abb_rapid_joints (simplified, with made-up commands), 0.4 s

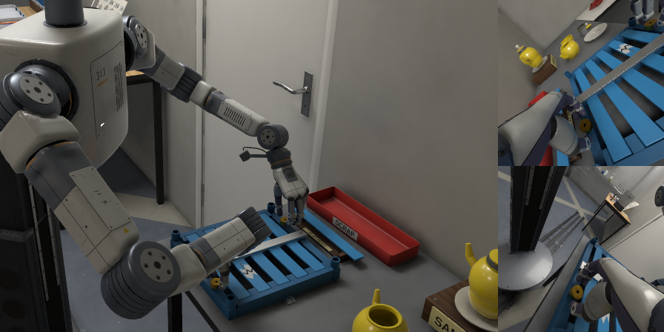R joints 49 25 -85 92 88 -64 -74, 357 0 814, 1 0 -100, -66 75 -1, 38, tips 15 21 124, 23 74 126, 6 73 126, -10 40 66, -21 39 59. L joints 15 56 -37 94 76 -43 -35, 484 301 815, 1 0 -100, -67 75 -1, 38, tips 15 -20 124, 24 -73 125, 6 -74 125, -10 -40 66, -22 -39 59. Torso joints 788. Base. Camera 569 -1024 1663, -13 88 -47, 98 17 5
T_ROB_R: MoveAbsJ [49.4,25.5,-85.4,92.4,88.4,-64.5,-74.1], v10, fine, tool0;
T_ROB_R: g_MoveTo 38.0;
T_ROB_R: Set_thumb [15.2,20.6,124.3];
T_ROB_R: Set_index [23.3,73.8,125.5];
T_ROB_R: Set_middle [6.2,73.2,125.6];
T_ROB_R: Set_ring [-9.7,40.0,65.9];
T_ROB_R: Set_little [-21.3,39.3,59.2];
T_ROB_L: MoveAbsJ [14.9,55.8,-37.3,93.9,75.9,-43.1,-35.5], v10, fine, tool0;
T_ROB_L: g_MoveTo 38.0;
T_ROB_L: Set_thumb [14.6,-20.1,124.0];
T_ROB_L: Set_index [24.0,-72.7,125.0];
T_ROB_L: Set_middle [5.7,-73.5,124.6];
T_ROB_L: Set_ring [-10.0,-39.9,65.7];
T_ROB_L: Set_little [-21.6,-39.3,59.2];
Set_torso [787.5];
Set_base [0.0,0.0,0.0];

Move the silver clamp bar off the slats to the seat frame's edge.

T_ROB_R: MoveAbsJ [49.7,21.5,-86.6,97.3,84.0,-64.1,-64.1], v150, fine, tool0;
T_ROB_R: g_MoveTo 37.7;
T_ROB_R: Set_thumb [15.1,20.7,124.3];
T_ROB_R: Set_index [23.4,73.8,125.5];
T_ROB_R: Set_middle [6.2,73.1,125.6];
T_ROB_R: Set_ring [-9.8,40.0,66.2];
T_ROB_R: Set_little [-21.4,38.8,59.4];
T_ROB_L: MoveAbsJ [21.9,50.1,-39.3,93.7,69.2,-48.5,-28.3], v150, fine, tool0;
T_ROB_L: g_MoveTo 38.1;
T_ROB_L: Set_thumb [14.7,-19.8,124.1];
T_ROB_L: Set_index [24.1,-72.8,125.0];
T_ROB_L: Set_middle [5.6,-73.1,124.6];
T_ROB_L: Set_ring [-10.2,-40.8,65.2];
T_ROB_L: Set_little [-21.0,-39.8,59.0];
